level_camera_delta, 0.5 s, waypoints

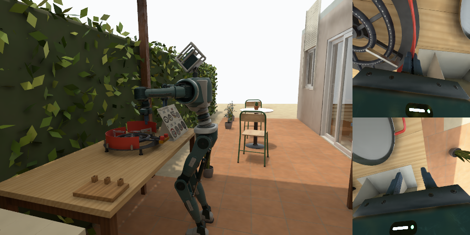R -123 236 2184, 0 100 -1, 36 1 93, 50. L -253 317 1719, 0 100 0, 43 0 90, 3. Base. Camera 471, 0 16 99, 100 3 0

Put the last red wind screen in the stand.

R500500500 L501513500500501501497 B500500500
